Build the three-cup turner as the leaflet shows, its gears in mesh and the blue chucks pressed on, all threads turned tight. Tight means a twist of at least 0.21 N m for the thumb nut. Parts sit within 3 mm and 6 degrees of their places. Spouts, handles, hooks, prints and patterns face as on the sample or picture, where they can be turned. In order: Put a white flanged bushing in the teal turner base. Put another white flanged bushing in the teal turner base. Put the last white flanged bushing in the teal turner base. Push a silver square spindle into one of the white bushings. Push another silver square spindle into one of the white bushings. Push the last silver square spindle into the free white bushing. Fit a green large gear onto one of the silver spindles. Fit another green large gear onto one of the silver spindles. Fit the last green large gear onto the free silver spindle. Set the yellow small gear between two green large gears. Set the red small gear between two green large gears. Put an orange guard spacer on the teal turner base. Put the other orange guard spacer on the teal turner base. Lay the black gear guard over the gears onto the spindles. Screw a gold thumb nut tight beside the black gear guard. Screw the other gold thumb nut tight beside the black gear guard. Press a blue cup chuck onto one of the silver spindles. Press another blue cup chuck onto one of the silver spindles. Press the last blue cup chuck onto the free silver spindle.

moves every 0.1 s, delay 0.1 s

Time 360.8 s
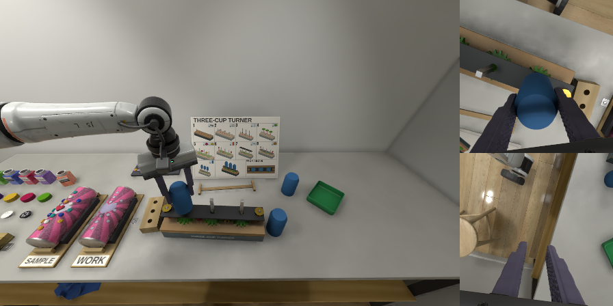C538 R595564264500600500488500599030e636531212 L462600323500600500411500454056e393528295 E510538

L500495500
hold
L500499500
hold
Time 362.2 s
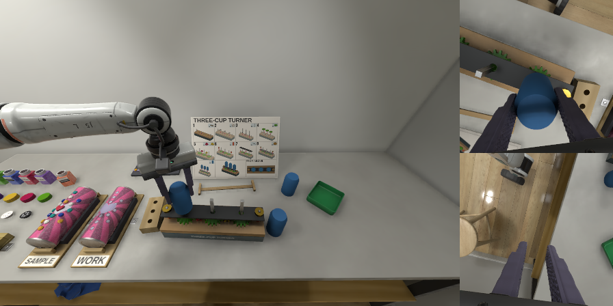C538 R595564264500600500488500599030e636531212 L462600323500600501411500454056e393528295 E510538

L500502500
hold
hold
L500496500
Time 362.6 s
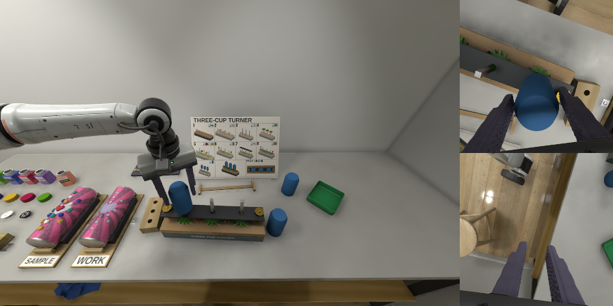C538 R595564264500600500488500599030e636531212 L462601323500600500411500454069e393528294 E510538

L500489500
L500477500
L500464500
L507462500499497500503
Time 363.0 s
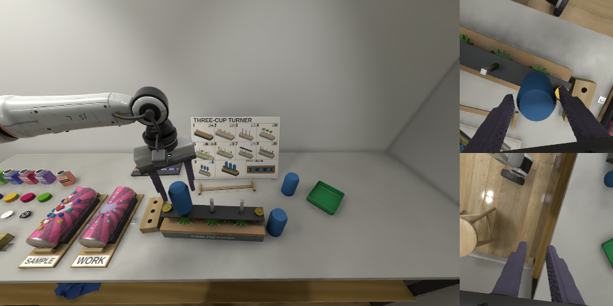C538 R595564264500600500488500599030e636531212 L462593323500600500411500454069e393527294 E510538

L519470499499494500500e516482507
L533482498500491500500e527482513
L545492498500489500500
L551499498500488500500
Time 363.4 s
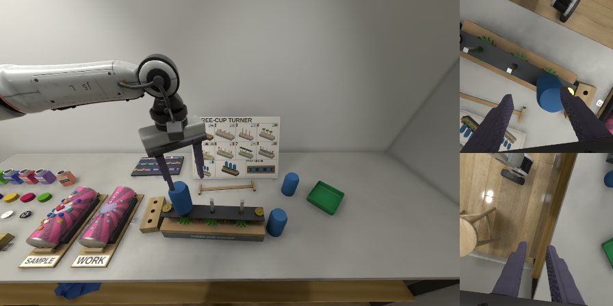C538 R595564264500600500488500599030e636531212 L473582323500600500417500444072e400519297 E510538

L553501498500488500500
L552502497500488500500
L552503497501488499500
L550507498501489499500e545496507
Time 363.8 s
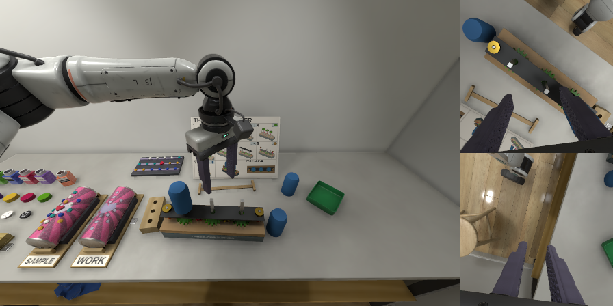C538 R595564264500600500488500599030e636531212 L496582322499600499429499430072e421516305 E510538

L547514498500489499500
L544521498500489499500
L540528499501490500500
L538533499501490500500
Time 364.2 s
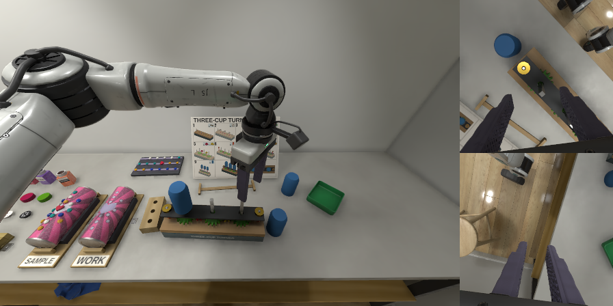C538 R595564264500600500488500599030e636531212 L517589321499600499442499419072e441517308 E510538

L538536499501491499500
L537537499501491499500
L535536499501491499500
L529529499500493499500
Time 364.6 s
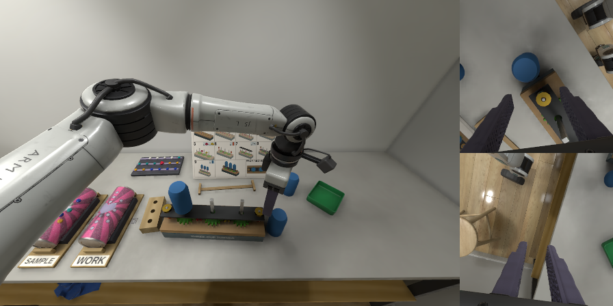C538 R595564264500600500488500599030e636531212 L534605320499600500455499411072e459525308 E510538

L519520500501495499500
L510511501501497499500
hold
L500501500
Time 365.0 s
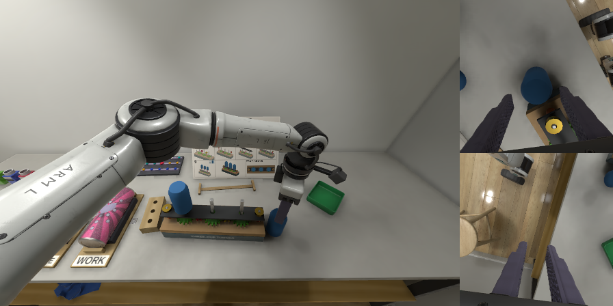C538 R595564264500600500488500599030e636531212 L541613320500600500461500408072e469532306 E510538

L500500500
hold
L500502500
L500507500
L500515500
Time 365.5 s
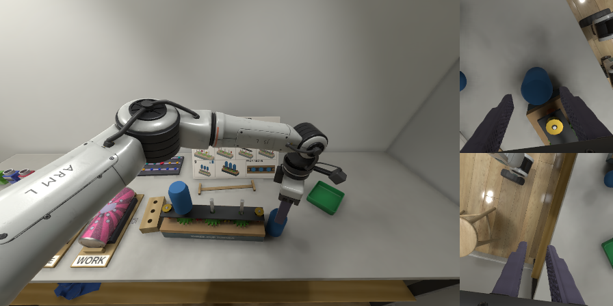C538 R595564264500600500488500599030e636531212 L541613320500600500461500408072e469532306 E510538

L500524500
L500529499
L500529500
L500524500
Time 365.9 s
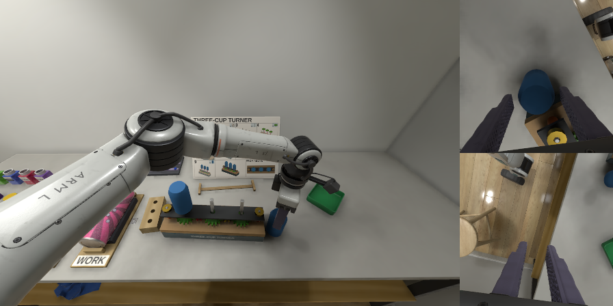C538 R595564264500600500488500599030e636531212 L541623319500600500461500408072e470537306 E510538

L500515500
L500507500
hold
hold
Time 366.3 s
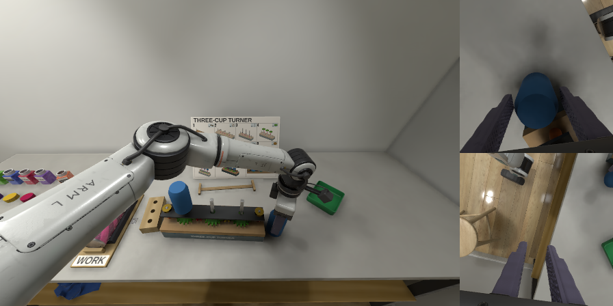C538 R595564264500600500488500599030e636531212 L541630319500600500461500408072e471541305 E510538

L500500500500500500460
L500500501500500500460
L500500500500500500460
hold
L500499500500500500460
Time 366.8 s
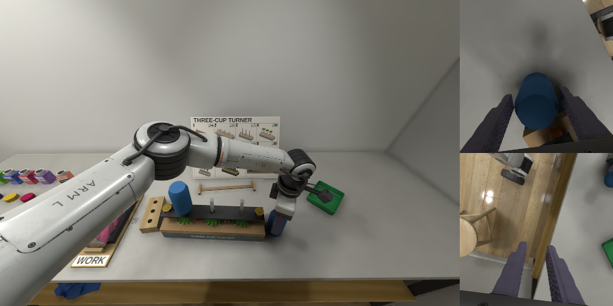C538 R595564264500600500488500599030e636531212 L541630320500600500461500408068e471542305 E510538

L500499501500500500490
L500500501500500500490
L500500500500500500490
hold
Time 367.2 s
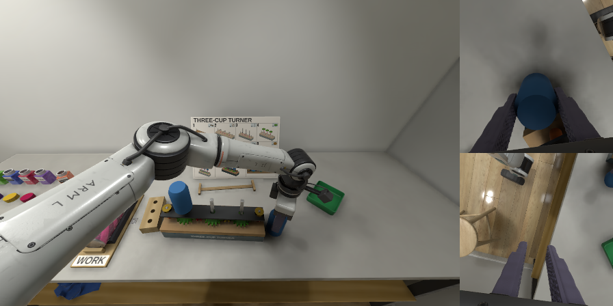C538 R595564264500600500488500599030e636531212 L541630320500600500461500408056e471542305 E510538

hold
L500500500
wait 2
L500490500
L500478500
L500465500500499500500
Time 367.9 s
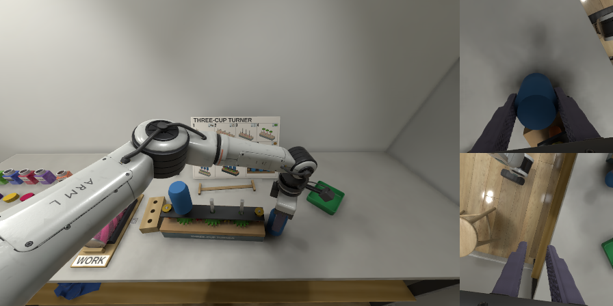C538 R595564264500600500488500599030e636531212 L541627320500600500461500408056e470540305 E510538

L500456500
L500452500
L500452499499499500500
L498453500e498474497
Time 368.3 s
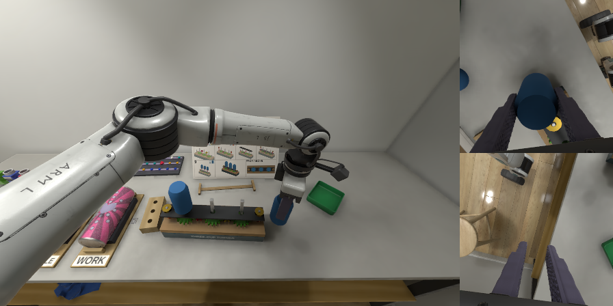C538 R595564264500600500488500599030e636531212 L542608320500600500462500408056e468531306 E510538

L496455502500499501500e497473495
L490462504500498501500
L483471507
L474480511500499500500
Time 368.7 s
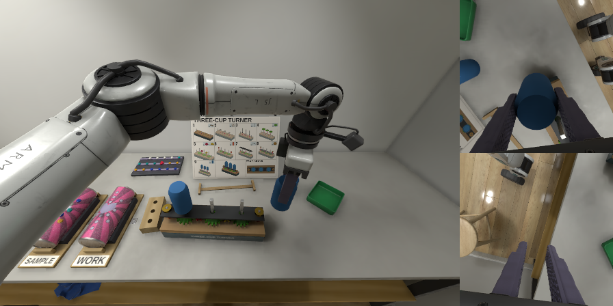C538 R595564264500600500488500599030e636531212 L538589321500600500464500407056e466520305 E510538

L467488515500498500500
L461494518500498500500
L457498520500498501500
L455500520499498501500
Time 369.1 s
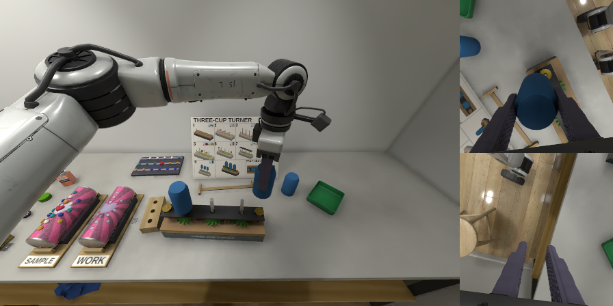C538 R595564264500600500488500599030e636531212 L523584328500600501466501406056e452516307 E510538

L456501519499498500500
L458501518500498500500
L462500517500498501500
L473500513
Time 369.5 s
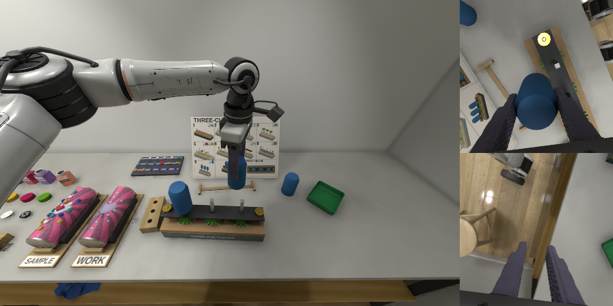C538 R595564264500600500488500599030e636531212 L504584336500600500469500405056e435517308 E510538

L484500508500499501500
L492500503
hold
hold
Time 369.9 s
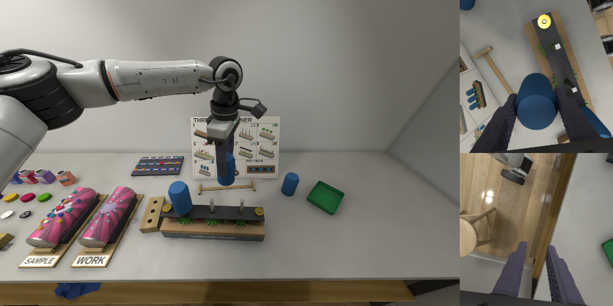C538 R595564264500600500488500599030e636531212 L497585339500600500470500405056e429518308 E510538

hold
L498500497
L495501493
L491501486
L487502480
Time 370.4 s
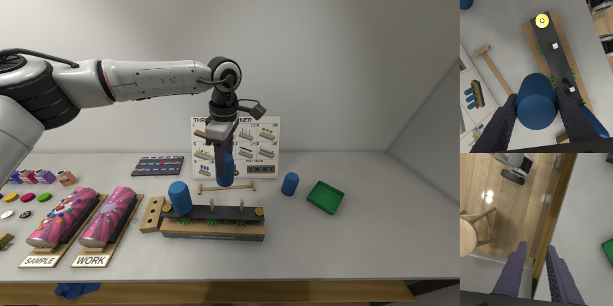C538 R595564264500600500488500599030e636531212 L496585338499600500470500404056e428517307 E510538

L485502477e478495493
L485502476
L486503478
L488504482
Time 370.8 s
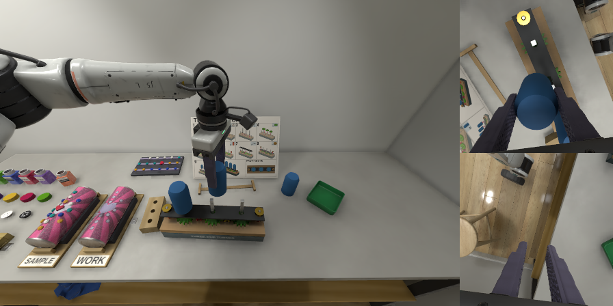C538 R595564264500600500488500599030e636531212 L490585328500600501470500404056e419516305 E510538

L492505489
L497506495
L499506498
L500506499
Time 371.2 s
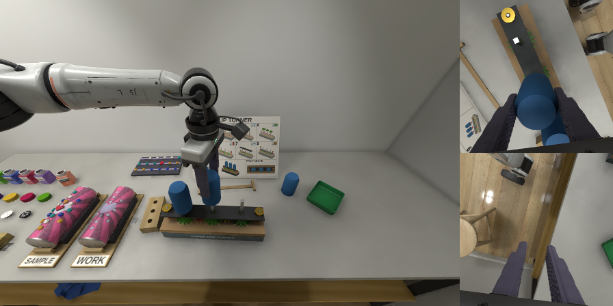C538 R595564264500600500488500599030e636531212 L486588322500600500470500404056e414517303 E510538

L500505500
hold
hold
L500500500
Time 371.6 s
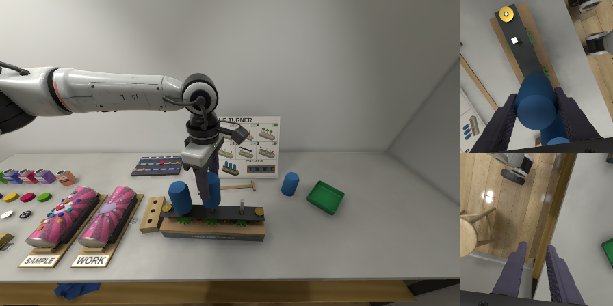C538 R595564264500600500488500599030e636531212 L486590322499600500470500404056e414518304 E510538

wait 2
L500503500
L500506500
L500511500
L500514500
L500516500
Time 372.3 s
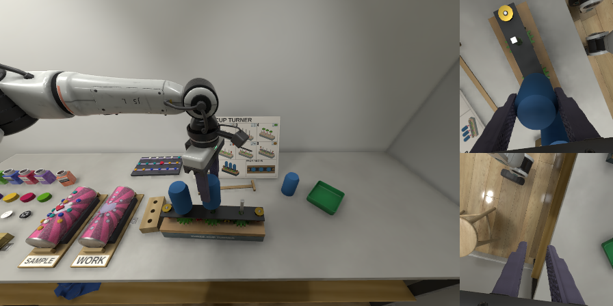C538 R595564264500600500488500599030e636531212 L486592322499600500470500404056e414519304 E510538

L500516500
L500514500
L500511500
L500508500
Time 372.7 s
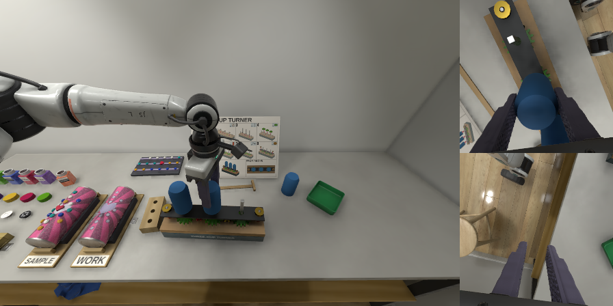C538 R595564264500600500488500599030e636531212 L486599322499600500470500404056e414522305 E510538

L500509500
L500513500
L499515500
L499516500
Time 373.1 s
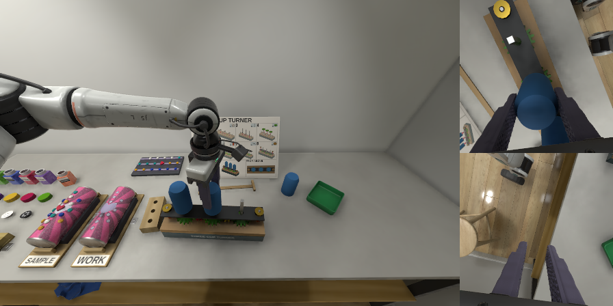C538 R595564264500600500488500599030e636531212 L486600323499600501470500404056e414523306 E510538

hold
L499517500
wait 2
L498515500
L498513500
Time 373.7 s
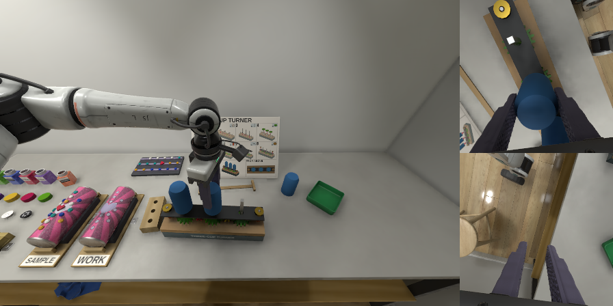C538 R595564264500600500488500599030e636531212 L487600323499600500470500404056e415523306 E510538

L498510500
L499505500
L499501500
L500497500e499495499
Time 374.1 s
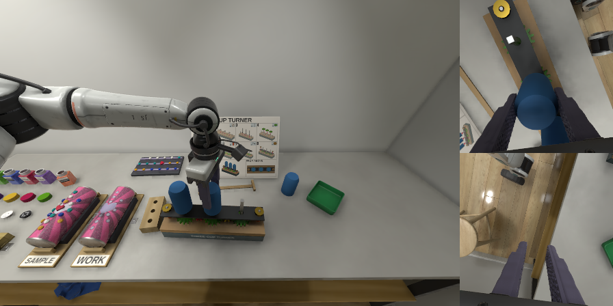C538 R595564264500600500488500599030e636531212 L486600323499600500470500404056e414523305 E510538

L500495500e500494499
L500495500
hold
hold
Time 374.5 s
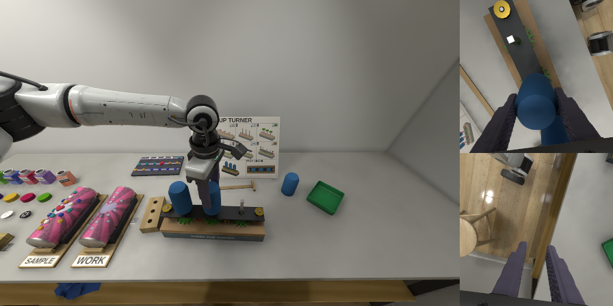C538 R595564264500600500488500599030e636531212 L486599322499600500470500404056e414522305 E510538

L500500500
L500502500
L500504500
L500505500
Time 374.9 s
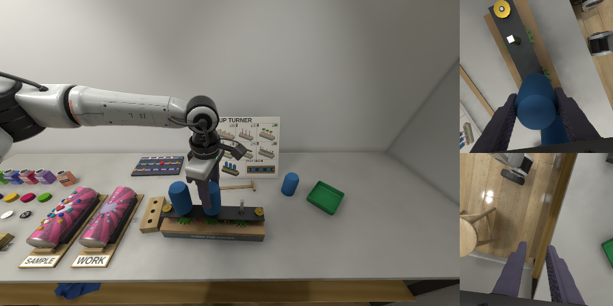C538 R595564264500600500488500599030e636531212 L486600322499600500470500404056e414522305 E510538

hold
hold
L500501500500500500513
hold
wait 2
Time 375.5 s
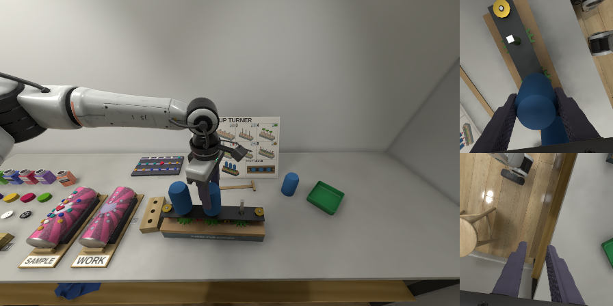C538 R595564264500600500488500599030e636531212 L486600322499600500470500404056e414522305 E510538

hold
hold
R500501501500500500540 L500499500
R498503507500499500540 L500493500
R496507515500498499540 L500485500
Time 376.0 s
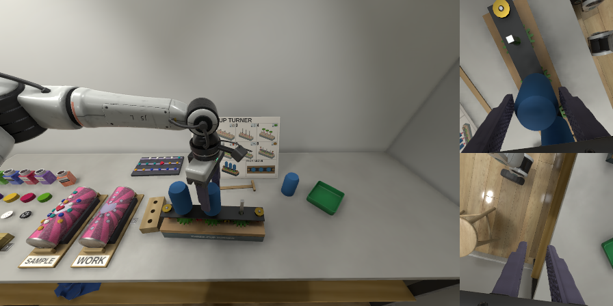C538 R595564265500600500488500599030e636531212 L486600322499600500470500404069e414522305 E510538

R493514527500496498540 L498474500
R490519538500494498540 L494465500
R488522544501494498525 L485462502
R488523547501493497500 L476463503
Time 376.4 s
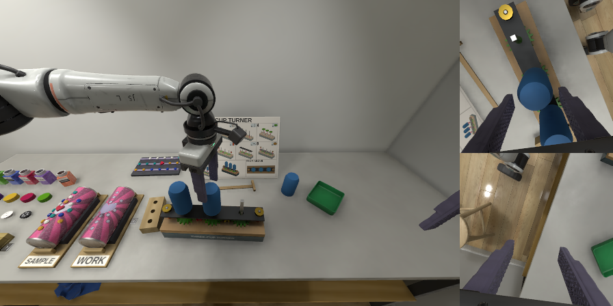C538 R591571278503600499481501598072e635527221 L484587322500600500470500404069e413518303 E510538

R488523548501493497500 L469465503
R487523548502493497500 L464468502e473490481
R487523548502492498500 L463471499500500500500
R488523548502492498500 L462475495
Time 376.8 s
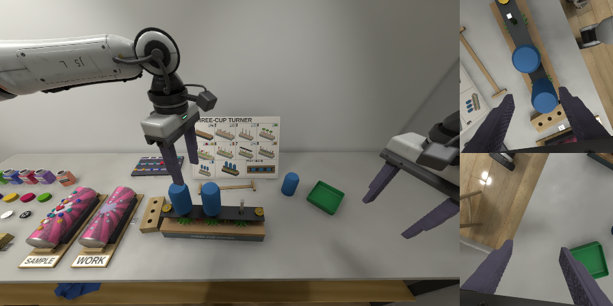C538 R586581299507600500471502596072e631522240 L470572323500600500470500404069e402513296 E510538

R488523548502493498500 L461482489
R487523548502493497500e478500537 L461488484
R487523548503493497500 L460493478
R488522548503493498500 L459497473
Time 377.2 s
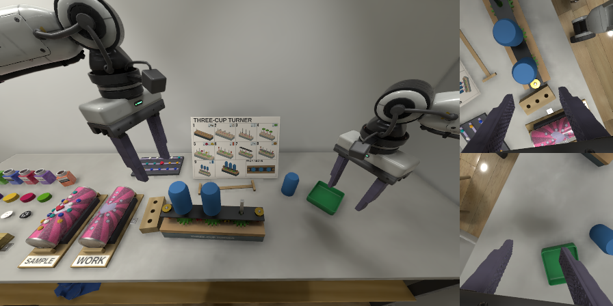C538 R580592320511599503460502592072e621523258 L453565318500600501470501404069e389514286 E510538

R488522548502493498500 L460500471
R488523548502493498500 L460500471
R488523548503492497500 L460500470
R488522548503493497500 L462501469
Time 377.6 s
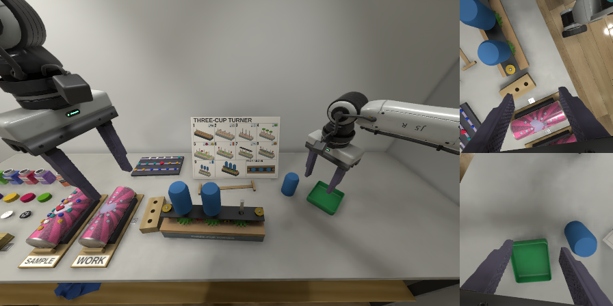C538 R575602341513599505451502587072e609527273 L434564305500600501470501404069e375522271 E510538

R488521547503493498500 L470500471
R489520544503493498500 L478500475
R492515533502495498500 L489500486e494506485
R495510521502497499500 L497500496
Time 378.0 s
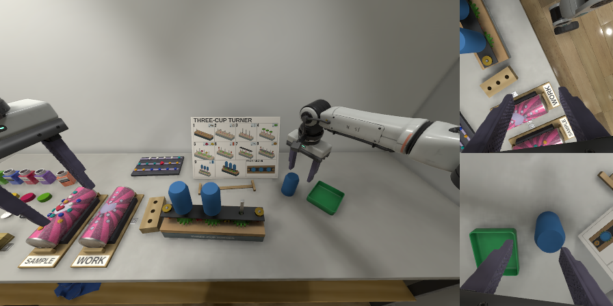C538 R570611360516598509442502581072e591534285 L423564293500600501471501404069e367531257 E510538

R498504511 L500500500499500500500
hold
hold
hold
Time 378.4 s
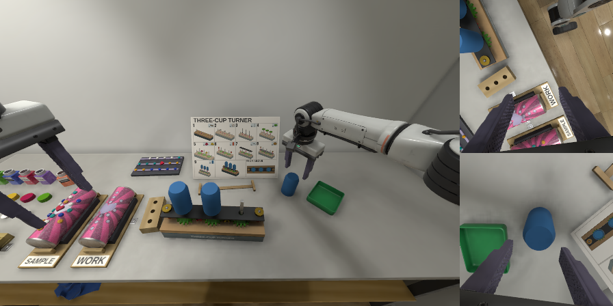C538 R569613364516598511440501580072e585537287 L422564293500600500470500404069e366531256 E510538

R499505500
R498512500
R498521499
R500527499
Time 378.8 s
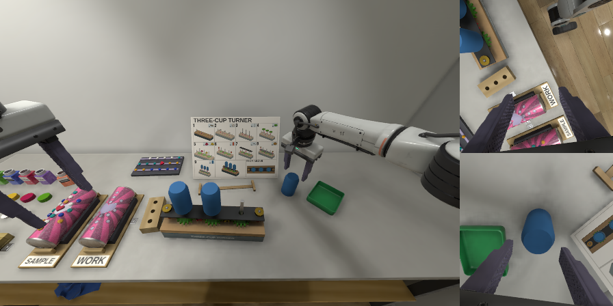C538 R568616364516598511441500580072e585538287 L422564293500600500470500404069e366531256 E510538

R500529500
R500526500
R500518500
R500510500
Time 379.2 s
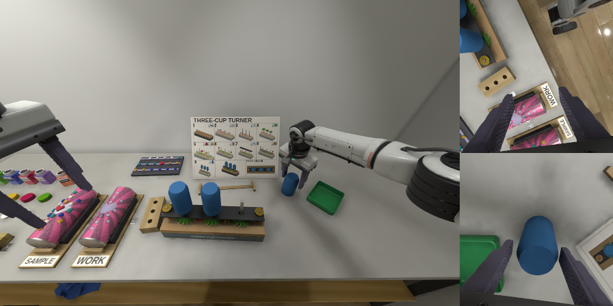C538 R568628364516598511441501580072e584544288 L422565293500600500470500404069e366531256 E510538

hold
R500501500
R500500500500500500460
R500500500500500500460
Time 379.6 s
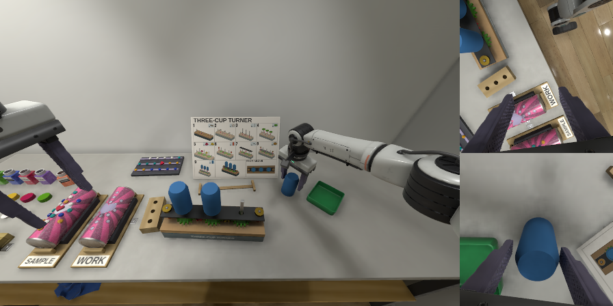C538 R568630364516598511441501580072e583546288 L422565293500600500470500404069e366531256 E510538

R500500500500500500460
R500500500500500500460
R500500500500500500490
R500500500500500500490
R500500500500500500490
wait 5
R497491498
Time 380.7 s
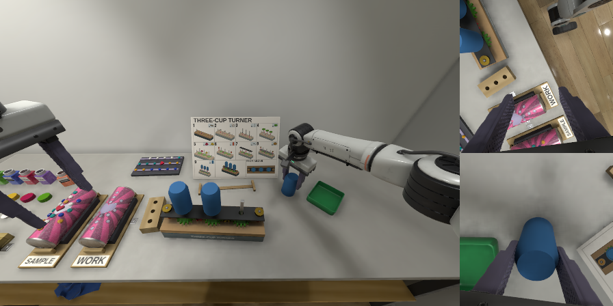C538 R568630364516598511441501580057e583546288 L422565293500600500470500404069e366531256 E510538

R492482494500499500500
R482475487
R472472480500498500500
R468470477499498500500e505476497
